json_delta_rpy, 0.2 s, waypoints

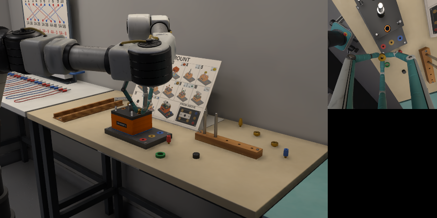R 311 -445 137, 0 -1 -100, 11 -99 1, 18, tips 0 -16 198, 13 7 198, -12 7 198. Base. Camera -829 -868 532, 91 27 -31, 28 -96 -1

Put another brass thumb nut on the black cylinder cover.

{"arm": {"position": {"x": 38.0, "y": 47.7, "z": 10.0}, "rotation": {"roll": 0.3, "pitch": 0.1, "yaw": 26.0}, "grip": 0.02, "thumb": {"thumb_x": 0.0, "thumb_y": 17.4, "thumb_z": -6.1}, "index": {"index_x": -22.3, "index_y": -14.5, "index_z": -10.0}, "middle": {"middle_x": 22.3, "middle_y": -14.6, "middle_z": -10.0}}, "base": {"forward": 0.0, "left": 0.2, "turn_left": 0.0}}
